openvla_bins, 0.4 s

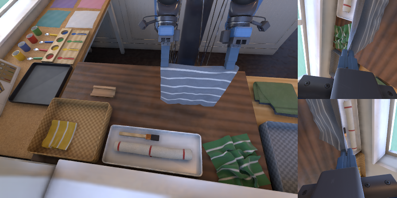R 60 -135 547, -1 93 36, -13 36 -93, 3. L 288 -119 522, -3 93 36, 12 -36 93, 3. Base. Camera 1540, -6 -49 -87

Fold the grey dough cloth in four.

128 127 128 128 128 128 6 128 128 128 127 128 128 6 128 128 128
